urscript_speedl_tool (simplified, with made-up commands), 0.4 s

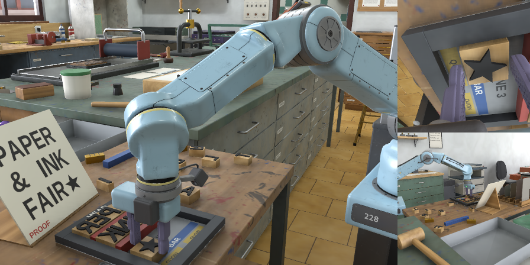R -59 350 523, 1 100 0, -88 0 47, 44. Base. Camera 388, 0 30 95, 100 0 0

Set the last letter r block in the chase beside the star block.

speedl(in_tool([-0.135, 0.046, -0.067, 0.00, 0.00, -0.10]), a=5)
rq_move(68)
set_base([0.000, 0.000, 0.000])
